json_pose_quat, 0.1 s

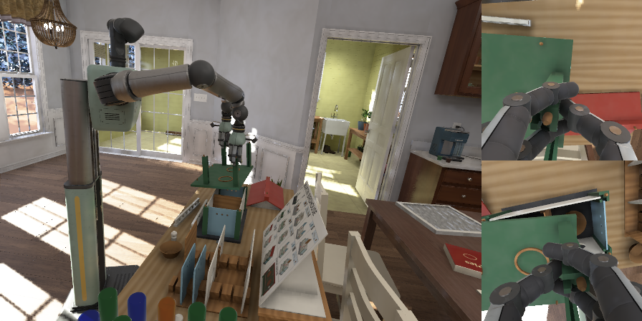R 601 -161 359, 0 0 -100, -46 -89 0, 18, tips 0 -6 143, 23 -10 140, 0 29 147, -23 -6 141. L 609 187 358, 0 -1 -100, 47 88 -1, 17, tips 0 4 143, 23 8 140, 0 -30 147, -23 6 141. Base. Camera 295 -1369 709, 25 93 -27, 97 -24 9
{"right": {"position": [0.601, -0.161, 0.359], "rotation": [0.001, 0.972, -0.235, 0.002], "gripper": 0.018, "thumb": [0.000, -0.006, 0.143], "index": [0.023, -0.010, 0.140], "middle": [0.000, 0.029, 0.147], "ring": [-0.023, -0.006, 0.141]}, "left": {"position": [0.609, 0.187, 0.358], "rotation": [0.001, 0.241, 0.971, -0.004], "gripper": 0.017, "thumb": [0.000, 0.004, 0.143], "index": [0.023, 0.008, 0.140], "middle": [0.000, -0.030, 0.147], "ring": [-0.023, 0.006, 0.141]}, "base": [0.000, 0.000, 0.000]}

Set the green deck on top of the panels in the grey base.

{"right": {"position": [0.602, -0.167, 0.360], "rotation": [0.003, 0.973, -0.232, -0.002], "gripper": 0.003, "thumb": [0.000, 0.010, 0.134], "middle": [0.000, 0.003, 0.138]}, "left": {"position": [0.608, 0.181, 0.358], "rotation": [-0.003, 0.238, 0.971, -0.005], "gripper": 0.002, "thumb": [0.000, -0.009, 0.136], "index": [0.023, 0.007, 0.140], "middle": [0.000, -0.001, 0.137]}}
